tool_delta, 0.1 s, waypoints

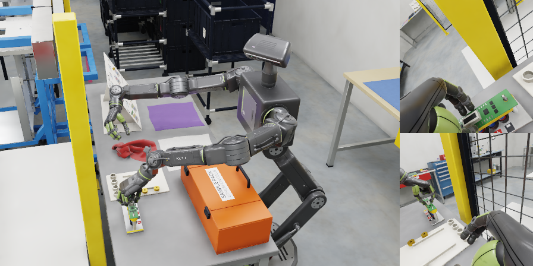R -309 1115 1653, 54 66 -52, -61 -12 -78, 40, tips 15 19 125, 24 74 125, 7 74 125, -10 40 66, -22 39 59. L -226 1163 1272, 1 100 3, 96 -1 27, 21, tips 15 -29 124, 24 -65 126, 6 -65 125, -10 -40 66, -22 -39 59. Base. Camera 1257, 2 55 83, 100 -3 0

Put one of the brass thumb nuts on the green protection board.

R500500500499501500501t500500500m500500500r500501500l500500498 L501501474500500499509t500505500i500495500m500495500r500500500l500500500 B500500500
